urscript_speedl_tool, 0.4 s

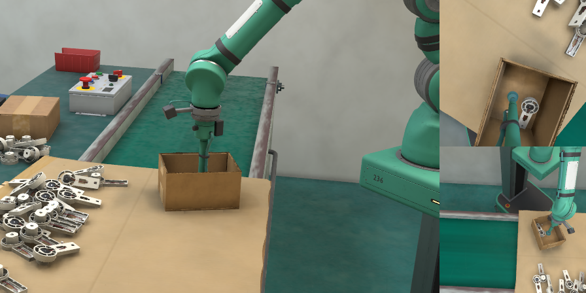R -8 674 1564, 0 100 0, -63 0 78, 40. Camera 721, 2 32 95, 100 -5 0

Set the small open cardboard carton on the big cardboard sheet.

speedl(in_tool([0.000, 0.000, -0.079, 0.00, 0.00, 0.00]), a=5)
rq_move(0)
